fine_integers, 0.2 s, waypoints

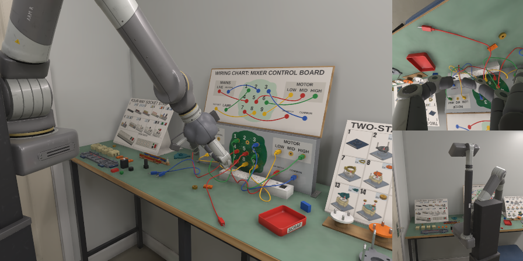R 317 -487 150, 41 -36 -84, 70 71 4, 17, tips 0 -21 158, 30 125 157, 0 19 160, -30 124 157. Base. Camera -404 -715 416, 90 39 -22, 39 -92 -1
31667,-48716,14955,9985,23883,-2412,1665,0,-2109,15802,3034,12456,15706,0,1886,16001,-3034,12434,15714,0,0,0

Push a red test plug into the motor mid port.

30990,-48892,15221,11819,23141,-2970,1651,0,-2138,15767,3034,12449,15713,0,1964,16008,-3034,12429,15720,2,0,2
